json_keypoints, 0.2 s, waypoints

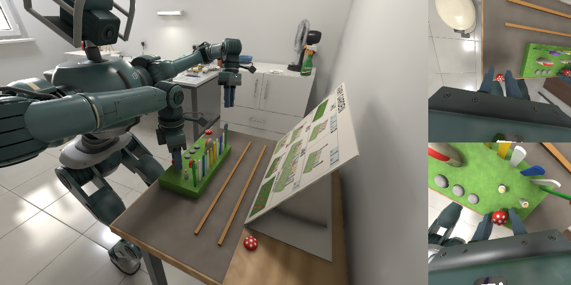R 362 -66 58, 0 1 -100, 72 -70 0, 39. L 395 261 131, 11 -26 -96, -13 -96 24, 24. Base. Camera 671 -448 432, -37 76 -54, 90 44 0
{"right": {"points": [362.0, -67.1, 177.8, 340.8, -45.6, 58.0, 383.4, -86.9, 57.7]}, "left": {"points": [382.7, 291.5, 246.5, 392.6, 239.2, 136.7, 398.2, 281.9, 125.9]}, "base": [0.0, 0.0, 0.000]}

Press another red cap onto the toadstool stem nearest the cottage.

{"right": {"points": [362.5, -70.2, 188.4, 341.6, -48.5, 68.5, 383.8, -90.2, 68.3]}, "left": {"points": [376.4, 285.6, 240.5, 389.5, 227.9, 131.8, 387.8, 287.1, 117.2]}}
